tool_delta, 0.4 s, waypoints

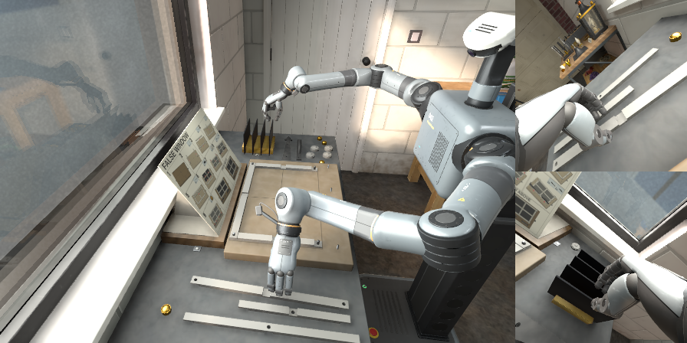R 64 590 1298, -1 100 -1, -99 -1 14, 19, tips 17 29 124, 25 64 125, 6 64 124, -13 40 67. L 46 699 490, 0 100 -2, 21 2 98, 31, tips 17 -23 124, 26 -70 125, 6 -70 125, -15 -70 121. Base. Camera 718, -1 57 82, 100 1 0

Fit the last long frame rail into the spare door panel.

R500499499500500500499t500500500i500499499m500500500r500500500 L503493515500501502502t500501500i500500500m500499500r500499500 B500500500
